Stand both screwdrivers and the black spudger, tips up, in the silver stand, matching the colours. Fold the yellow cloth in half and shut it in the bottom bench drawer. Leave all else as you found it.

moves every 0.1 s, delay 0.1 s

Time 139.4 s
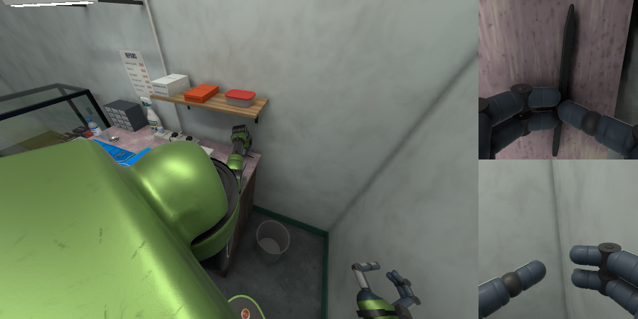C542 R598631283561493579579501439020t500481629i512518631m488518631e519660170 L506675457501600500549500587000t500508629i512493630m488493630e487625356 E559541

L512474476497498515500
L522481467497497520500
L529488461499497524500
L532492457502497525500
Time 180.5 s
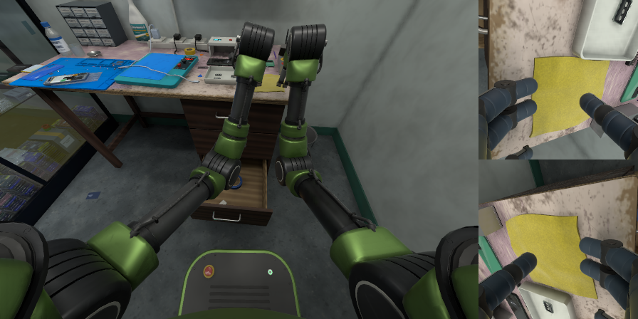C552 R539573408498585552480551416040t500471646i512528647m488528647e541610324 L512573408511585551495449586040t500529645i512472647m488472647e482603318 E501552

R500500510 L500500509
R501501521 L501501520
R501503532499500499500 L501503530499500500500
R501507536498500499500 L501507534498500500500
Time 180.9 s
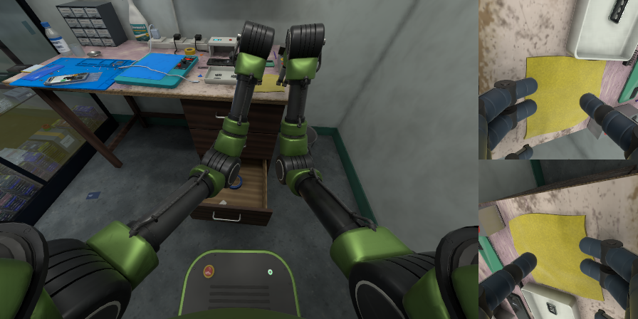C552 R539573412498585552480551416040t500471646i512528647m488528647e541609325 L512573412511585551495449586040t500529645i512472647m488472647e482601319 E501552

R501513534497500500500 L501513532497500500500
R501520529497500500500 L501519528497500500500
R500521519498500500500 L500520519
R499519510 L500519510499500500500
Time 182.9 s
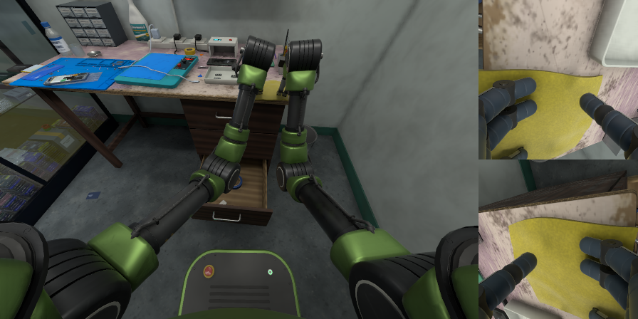C552 R540582408498588548480547414041t500471646i512529648m488528647e543615321 L514582410511587547495453588041t500529645i512470647m488472647e482606317 E501552

R499491499i500499500 Li500502500
Ri500497499 L499495499
R500497499
hold
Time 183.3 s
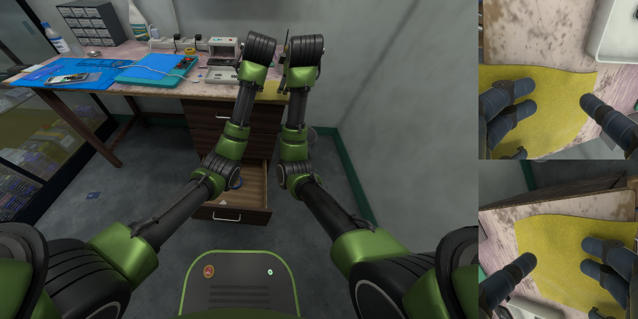C552 R540580408498588548480547414040t500471646i512529647m488528647e542613322 L514580410511587547495453588041t500529645i512471647m488472647e482604318 E501552

Li500501499
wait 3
R499499500
hold
hold
R499499499
hold
hold
R499495492504500500500 L499496493504500499500
R498492485509500499500 L498492486509500499500
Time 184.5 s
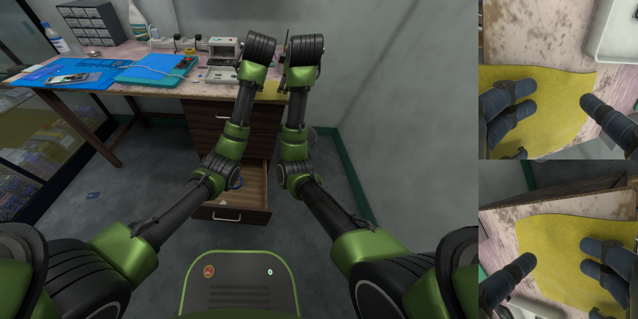C552 R540579408498587548480547414040t500471646i512528647m488528647e542613322 L514580410511587547495453588040t500529645i512472646m488472647e482604318 E501552

R497491475516500498500 L498492476515501498500
R497493469521500498500 L497493469520501498500
R497498464523500498500 L497498465523500498500
R497502463524500498500 L496501464524500498500
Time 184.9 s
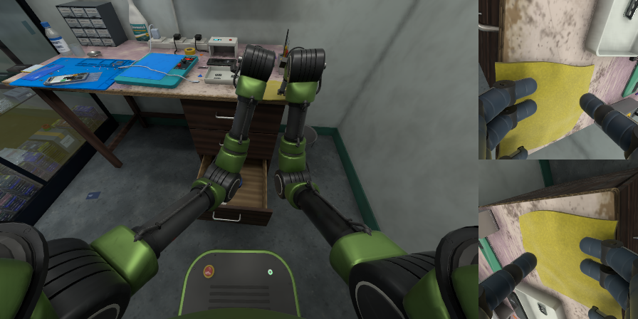C552 R540577401499578563481562424040t500471646i512528647m488528647e541620317 L513577403513578561495439579040t500529645i512472646m488472647e482612313 E501552

R497508464523500498500 L497507465523500498500
R497513467521500498500 L496512468521500498500
R498518475516500498500 L497518475516500498500
R498522484510500499500 L498521483510500499500
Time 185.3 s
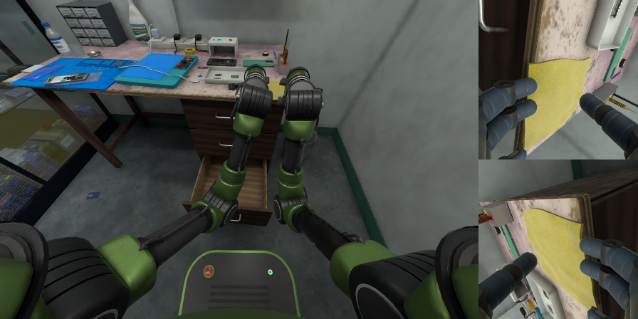C552 R539579390501559581482579442040t500471646i512528647m488528647e541637302 L512579393514560579493421561040t500529645i512472646m488472647e480629300 E501552

R499523493 L499523492
R499523500502500500500 L500523499502500500500
R500521505 L500520505
R501518509 L500517509
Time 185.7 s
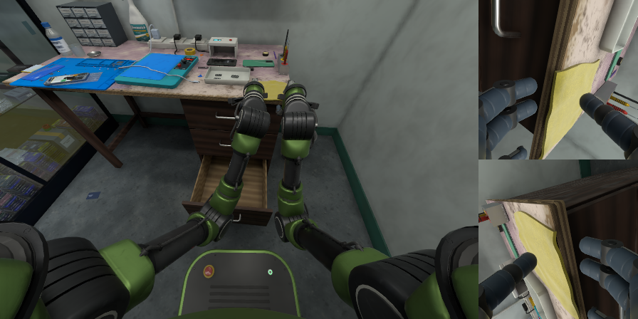C552 R538587388501554584482583447040t500471646i512528647m488528647e543645291 L512587391515554583493417556040t500529645i512472646m488472647e476638291 E501552

R502514513 L501512513
R501509515 L501507515
R500505511 L501502511
R500502506
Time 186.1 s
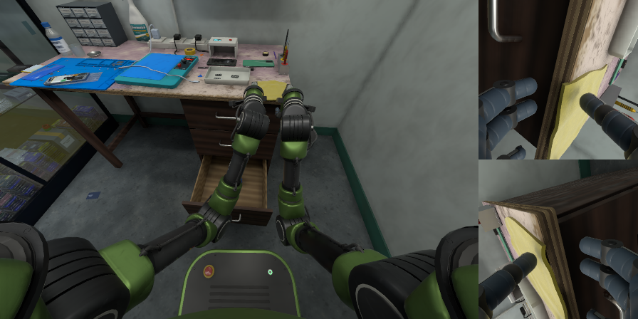C552 R539591392501554584482583447040t500471646i512528647m488528647e544647288 L513590395515554583493417556040t500529645i512472646m488472647e474639291 E501552

hold
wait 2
R499498498t500506500i500495500m500495500 L499500499t500495500i500504500m500505500
R499497497 L499500498
R499496496i500495500m500495500 L499500497t500495500i500504500m500505500
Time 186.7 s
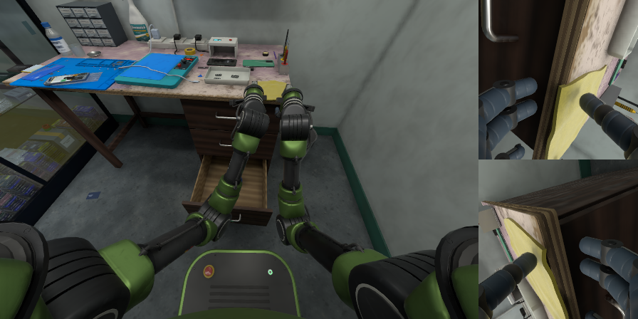C552 R539592393501554584482583447038t500472646i512528647m488527647e544647288 L513591396515554583493417556039t500528645i512472646m488473647e474639292 E501552

R499495496t500506500i500495500m500494500 L500499496t500495500i500504500m500505500
R499495496t500506500i500495500m500495500 L500498496t500495500i500504500m500505500
R499495497t500506500i500495500m500494500 L500496496t500495500i500504500m500505500
R499494497t500506500i500495500m500494500 L499494496t500495500i500504500m500505500
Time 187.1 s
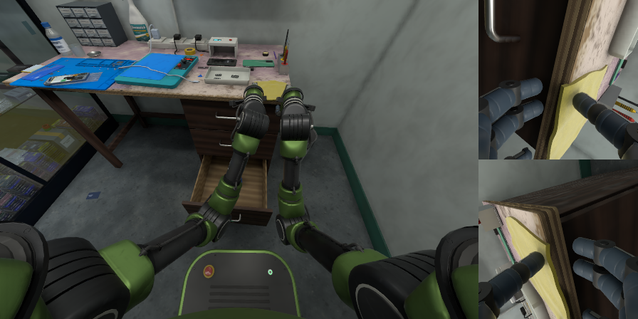C552 R539591392501554584482583447024t500480646i512521647m488521647e544646289 L513591395515554583493417556026t500522645i512477646m488479647e474639291 E501552

R500493497t500506500i500495500m500494500 L499493496t500495500i500504500m500505500
R500493497t500506500i500495500m500494500 L499493497t500495500i500504500m500505500
R500494497t500506500i500495500m500494500 L500494498t500495500i500504500m500505500
Rt500506500i500495500m500494500 Lt500495500i500504500m500505500
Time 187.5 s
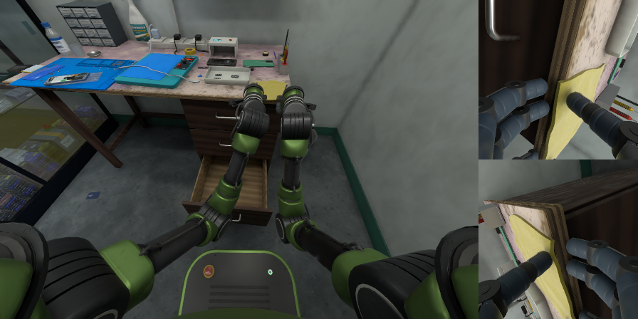C552 R539589392501554584482583447011t500487646i512516647m488514647e543646290 L512589394515554583493417556015t500516645i512482646m488485647e475639291 E501552

Rt500506500i500495500m500494500 Lt500495500i500504500m500505500
Rt500506500i500495500m500494500 Lt500495500i500504500m500505500
Rt500506500i500495500m500494500 Lt500495500i500504500m500505500
Rt500505500i500495500m500494500 L499499499t500495500i500504500m500505500
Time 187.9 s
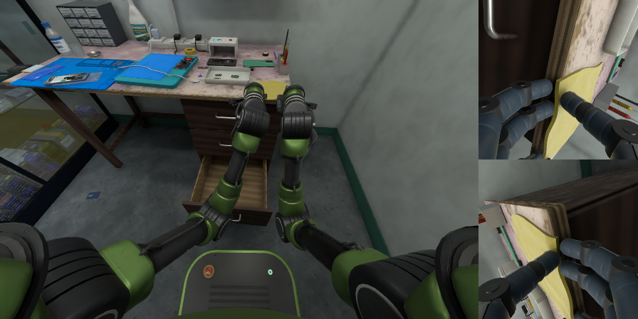C552 R539588391501554584482583447000t500493646i512510647m488507647e543646290 L513588394515554583493417556005t500510645i512486646m488491647e475638292 E501552

Ri500495500m500494499 Lt500495500i500504500m500505500
Rt500503499i500494500 Lt500495500i500504501m500506500
Ri500494500 Lt500494499i500504500m500507499
Rt500506498i500497499m500495498 Lt500498499i500505500
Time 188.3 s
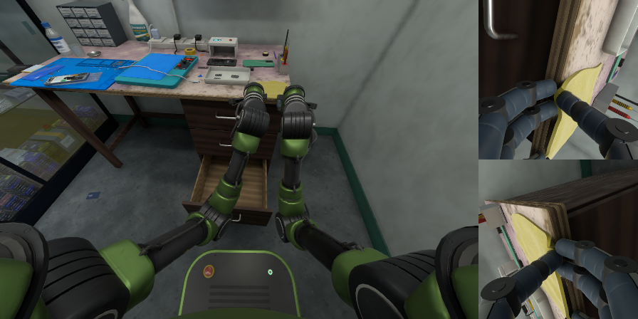C552 R539588391501554584482583447000t500496647i512506647m488504648e543646290 L513588394515554583493417556000t500507647i512490647m488493648e475638292 E501552

Rt500509496i500495497m500492497 Li500507499m500504498
Rt500510495i500494496m500492496 Li500507499
R499499499t500501497i500501498m500499498 Li500507499
R499498499t500486500i500514500m500514500 Lt500494498i500503499m500506498
R500499500t500477500i500516500m500522500 Lt500491496i500506497m500508497
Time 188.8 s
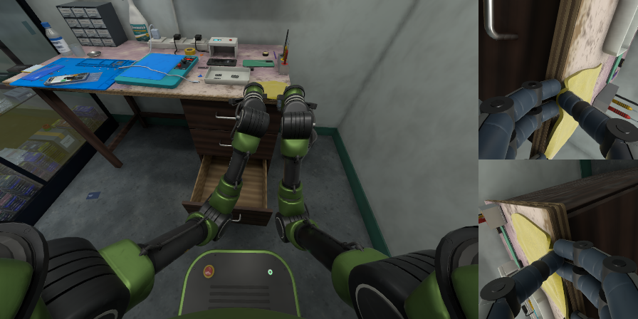C552 R539588391501554584482583447000t500496646i512505646m488504647e543646290 L512588394515554583493417556000t500509647i512494648m488495648e475638292 E501552

R500500501t500477500i500521500m500522500 Lt500487495i500508496m500510496
R500502502m500515499 Lt500487494m500510495
R500504502i500509500
R500504502
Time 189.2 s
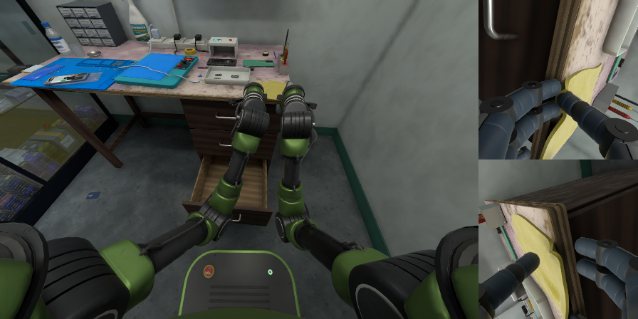C552 R539588392501554584482583447036t500473645i512526646m488526647e543646290 L512588394515554583493417556000t500507647i512494648m488496648e475638292 E501552

R500504502t500499500 Li500508496
R500503502 Lm500510496
R500504502
R500504502
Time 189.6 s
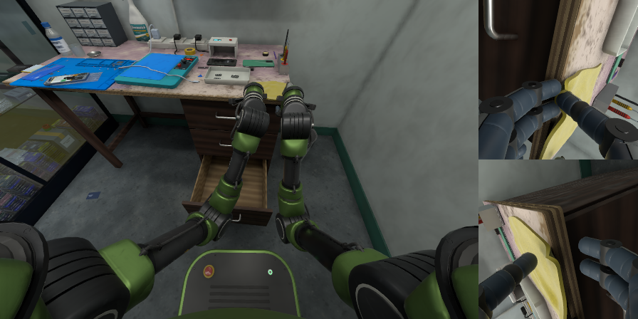C552 R539590393501554584482583447039t500471645i512527646m488528646e544646290 L512588394515554583493417556000t500507646i512494647m488495648e475638292 E501552

R500504502
hold
hold
hold
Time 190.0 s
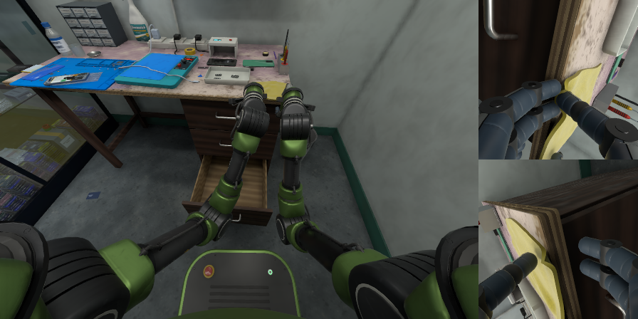C552 R539591394501554584482583447039t500471645i512527646m488528646e544646289 L512588394515554583493417556000t500507646i512494647m488496648e475638292 E501552

hold
R498500499t500505500i500495500m500496500
R498500498
R498499497500499499500t500505500i500495500m500496500
R498497496t500505500i500495500m500496500
R499495496t500505500i500495500m500496500
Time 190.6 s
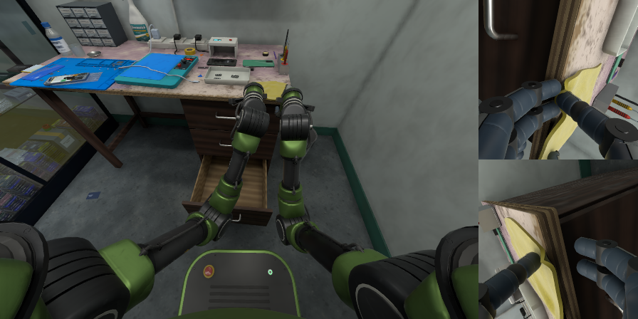C552 R539591393501554584483583447031t500476645i512523646m488524646e544647289 L512588394515554583493417556000t500507646i512494647m488496648e475638292 E501552

R499494496500500500500t500505500i500495500m500496500
R499493496t500505500i500495500m500496500
R499492496t500505500i500495500m500496500
R499493497t500505500i500495500m500496500
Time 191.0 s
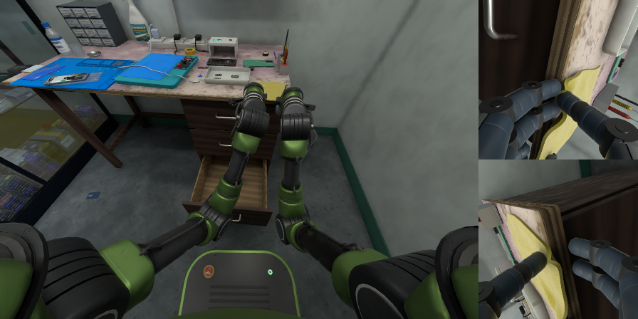C552 R539590392501554584483583447020t500481645i512518647m488520646e544646289 L512588394515554583493417556000t500507646i512494647m488496648e475638292 E501552

R500494498t500505500i500495500m500496500
Rt500505500i500495500m500496500
Rt500505500i500495500m500496500
Rt500505500i500495500m500496500
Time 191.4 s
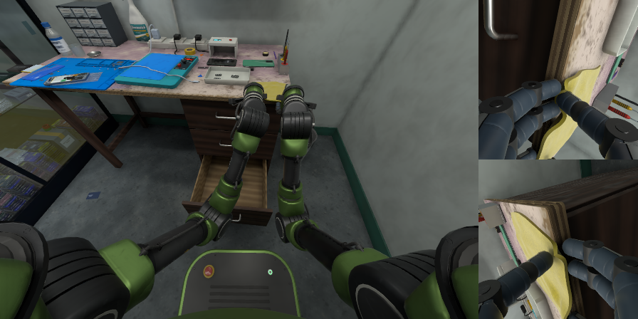C552 R539588392501554584483583447009t500487645i512512647m488516646e543646290 L512588394515554583493417556000t500507646i512494647m488496648e475638292 E501552

R499499499t500505500i500495500m500496500
Rt500505500i500495500m500496500
Rt500505500i500495500m500496500
Rt500505500i500495500m500496500
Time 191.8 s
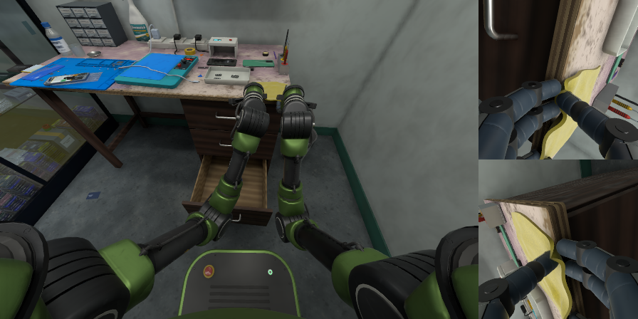C552 R539588392501554584483583447000t500493646i512507647m488511646e543646290 L512588394515554583493417556000t500507646i512494647m488496648e475638292 E501552

Rt500506499i500494499m500495500
Rt500502499m500495500
Rm500494500
Ri500496498m500493499
Rm500492499
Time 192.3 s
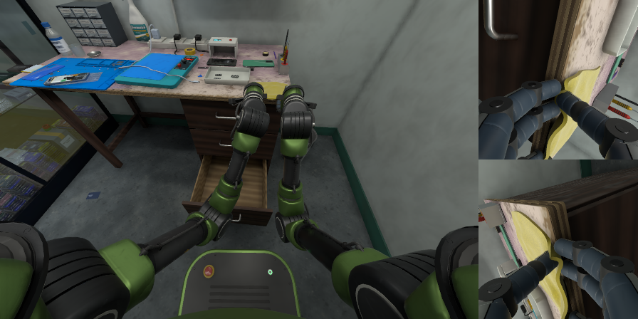C552 R538588392501554584483583447000t500492647i512505648m488507648e543646290 L512588394515554583493417556000t500507646i512494647m488496648e475638292 E501552

Rt500506498i500495498m500496498
Rt500510496i500492497m500495497
Rt500513494i500490496m500493496
Rm500492496
R500499499
R500497499 L500497499
R500494498 L500494498
R499487496 L499487496
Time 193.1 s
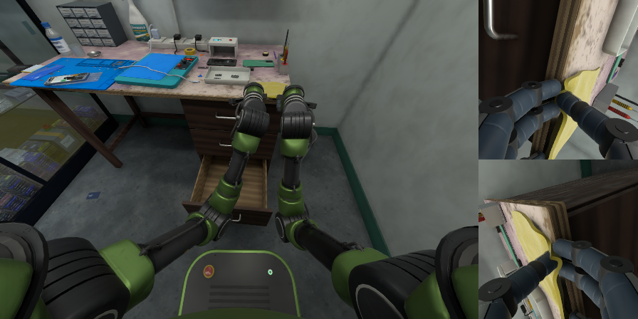C552 R539588392501554584483583447000t500493646i512504648m488505647e543645290 L512588394515554583493417556000t500507646i512494647m488496648e475638292 E501552

R499480493 L499480493
R498477490 L498477490
R499478489 L499478489
R499484492 L499484492
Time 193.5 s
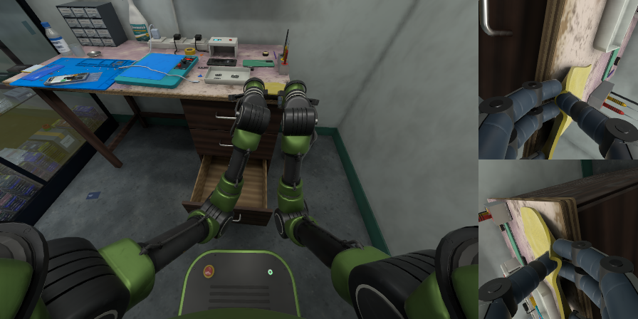C552 R538583390501554584483583447000t500494646i512504648m488505647e542643293 L512583392515554583493417556000t500507646i512494647m488496648e477636293 E501552

hold
hold
hold
hold
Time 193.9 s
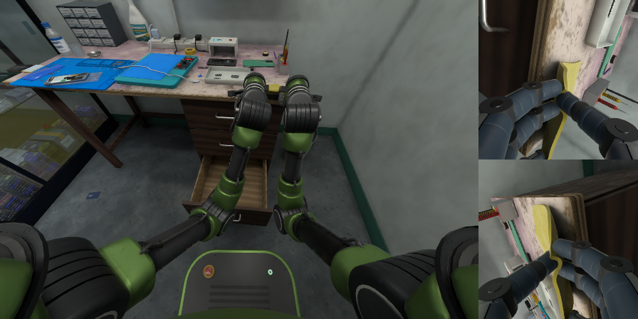C552 R538579388501554584483583447000t500494646i512504648m488505647e542642296 L512579391515554583493417556000t500507646i512495647m488496648e478635295 E501552

R499490491 L498491491
R498484483 L498485483
R497489472498500500500 L497489473498500500500
R496502468494500501500 L497501468495500500500
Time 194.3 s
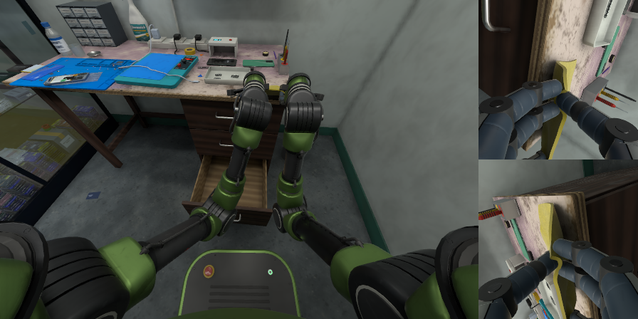C552 R538576385501554584483583447000t500494646i512504648m488505647e541641297 L512577388515554583493417556000t500507646i512495647m488496648e479634295 E501552

R496519470489500501500 L497518470490500501500
R497530476485500502500 L497530476485500502500
R498538484482500502500 L498539484481500502500
R499541489479500502500 L499542489478500502500
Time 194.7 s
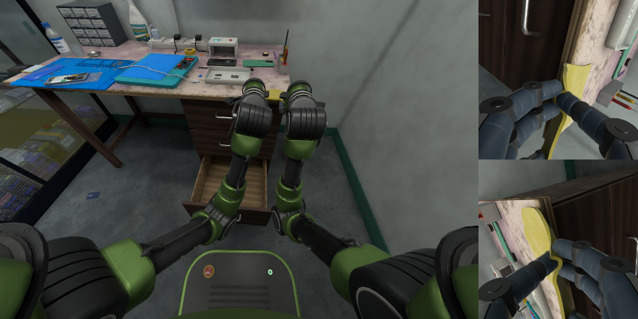C552 R537583376500563577482576438000t500494646i512504648m488505647e540642295 L511583379514563576494424565000t500507646i512495647m488496648e480636292 E501552

R499542493477500502500 L499542493477500502500
R499542494476500502500 L499541494476500502500
R498541489475500502500 L498540489475500503500
R497541483475500502500 L496541483475500503500
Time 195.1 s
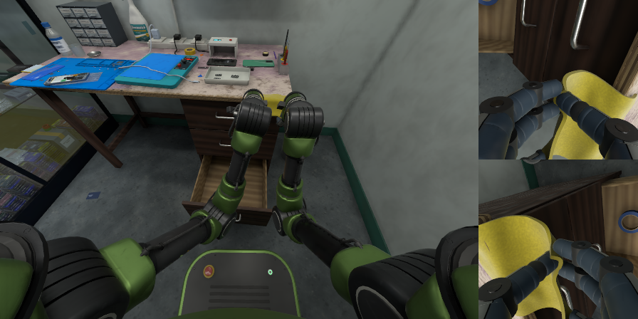C552 R537597373498581559481558421000t500494646i512504648m488505647e541642295 L511597376513581557495443582000t500507646i512495647m488496648e479636293 E501552

R493545476475500503500 L494545476475500503500
R490550472475500503500 L491551472476500502500
R487556471476500502500 L487556471476500502500
R484559472477500502500 L484559472477500502500
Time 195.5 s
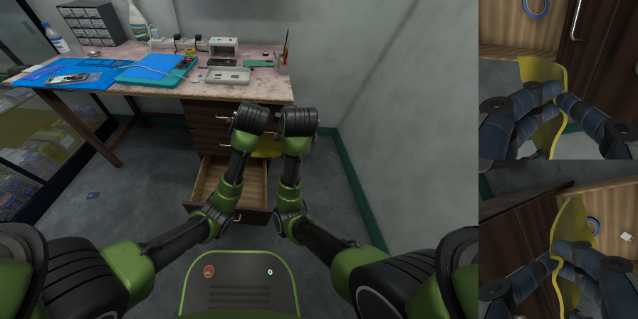C552 R535613365496594535479533408000t500494646i512504648m488505647e541643294 L509613368510594533496467594000t500507646i512495647m488496648e477636293 E501552

R481561475477500502500 L480561475477500502500
R478561477478500502500 L478562477478500502500
R475561480482500502500 L475562480482500502500
R473562482487500501500 L474562482486500501500
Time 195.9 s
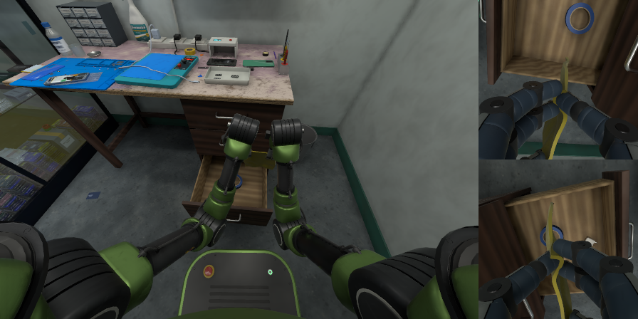C552 R529633357494599510479508403000t500494646i512504648m488505647e541648286 L503633359508599509497492600000t500507646i512495647m488496648e470642288 E501552

R472562484492500501500 L472562484492500501500
R471562486 L471562486
R470562489 L470562488498500500500
R470563491499500500500 L470562491
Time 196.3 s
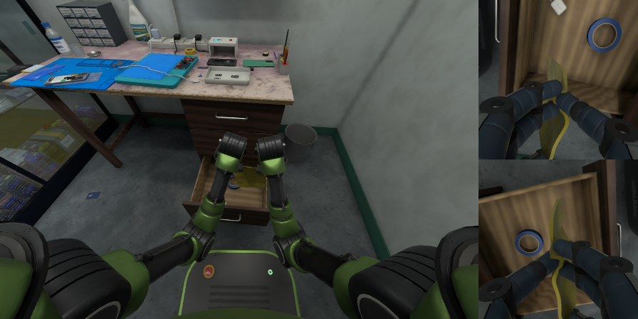C552 R519653352493600500479499402000t500494646i512504648m488505647e541653274 L494654354507600499497501600000t500506646i512495647m488496648e461650279 E501552

R470563493 L470563493
R471564495 L470564495
R472565497 L472565496500500500500
R475565498500500501500 L474565498499500500500
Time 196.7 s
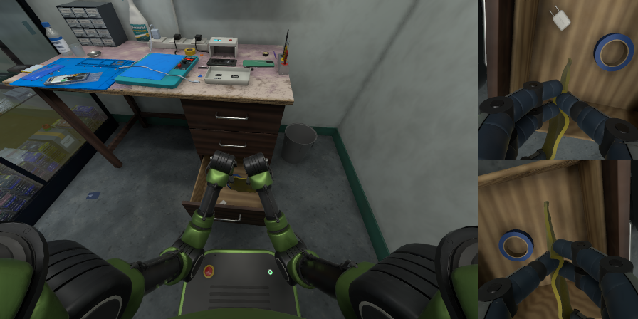C552 R510674350494600499479498402000t500494646i512504648m488505647e542656264 L484674352507600498497502600000t500506646i512495647m488496648e452656266 E501552

R479563499498500501500 L479564499498500501500
R484560500497500501500 L484560500497500501500
R490550500496500501500 L490550500496500501500
R494537500496500501500 L494537500496500500500
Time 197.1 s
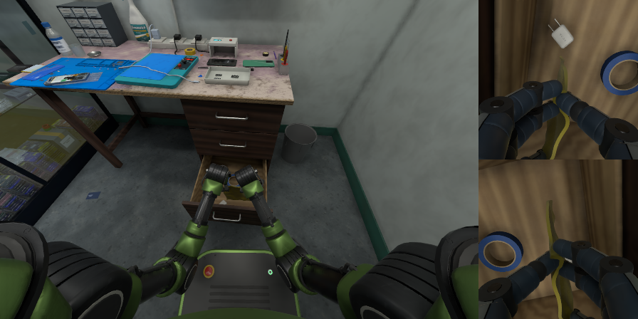C552 R503695350493600496479495402000t500494646i512504648m488505647e543657260 L478695352507600495497505600000t500506646i512495647m488496648e447658258 E501552

R497522500 L497522499
hold
hold
hold
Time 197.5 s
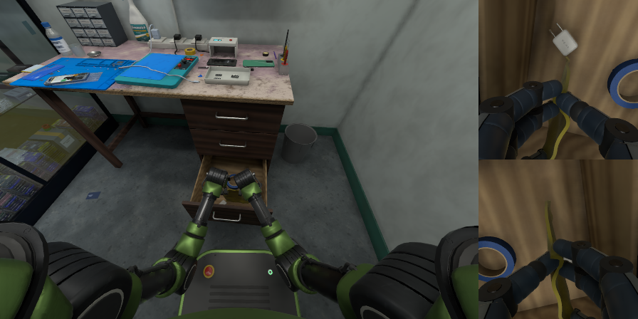C552 R502703350492599493479492403000t500494646i512504648m488505647e543657261 L476703352507599492497509600000t500506646i512495647m488496648e447658257 E501552

L500499500
hold
hold
hold
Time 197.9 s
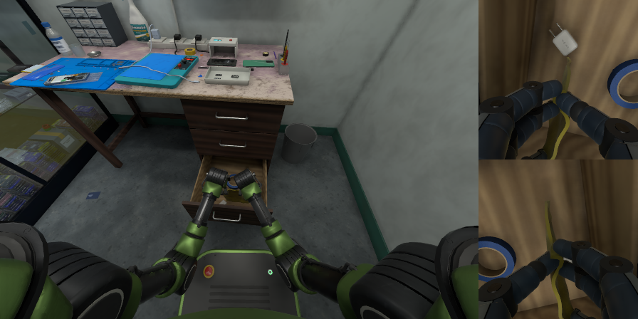C552 R502703350492599493479492403000t500494646i512504648m488505647e543657261 L476703352507599492497508600000t500506646i512495647m488496648e447658257 E501552

R501499500
hold
hold
hold
hold
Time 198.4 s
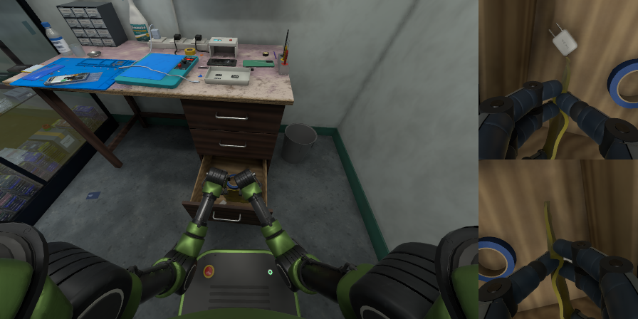C552 R502703350492599493479492403000t500494646i512504648m488505647e543657261 L476703352507599492497508600000t500506646i512495647m488496648e447658257 E501552

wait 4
R505502501 L505501501
R509505503 L510503503
R511512504 L511507505
R508518506 L508512506
R505522512 L505516512
